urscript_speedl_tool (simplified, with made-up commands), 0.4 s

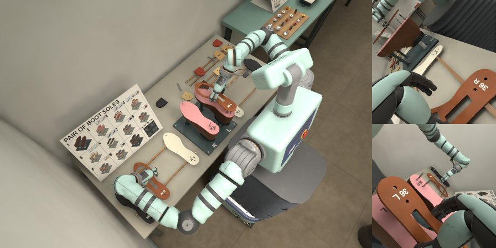R 151 937 655, 0 100 0, -67 0 -74, 51, tips 13 7 105, 19 69 105, 3 73 106. L -175 1091 288, 1 100 0, -67 1 -75, 63, tips 13 -1 105, 18 -77 105, 3 -77 105. Base. Camera 1158, 0 88 47, 100 1 0

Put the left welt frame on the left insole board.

right: speedl(in_tool([0.002, 0.000, 0.011, 0.01, -0.08, -0.02]), a=5)
right: rq_move(141)
right: set_thumb([0.000, 0.000, 0.000])
right: set_index([0.000, 0.000, 0.000])
right: set_middle([0.000, 0.000, 0.000])
left: speedl(in_tool([0.000, 0.000, 0.000, 0.00, 0.00, 0.00]), a=5)
left: rq_move(57)
left: set_thumb([0.000, 0.000, 0.000])
left: set_index([0.000, 0.000, 0.000])
left: set_middle([0.000, 0.000, 0.000])
set_base([0.000, 0.000, 0.000])
